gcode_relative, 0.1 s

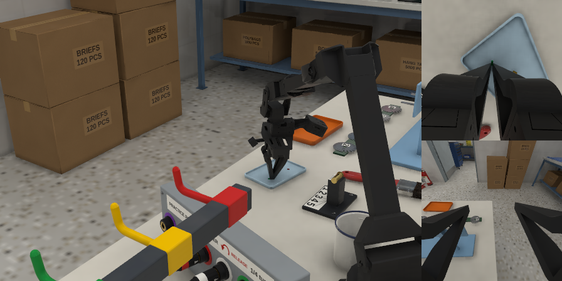R 268 -478 296, 95 7 -31, 9 -99 8, 66. L 468 214 16, 1 1 -100, 73 -68 0, 2. Camera -187 1095 610, 63 -65 -42, -73 -69 -3

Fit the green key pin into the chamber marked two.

T2 G91 G1 X-0.9 Y0.6 Z0.5 A0.1 B0.4 C0.1 S0.0
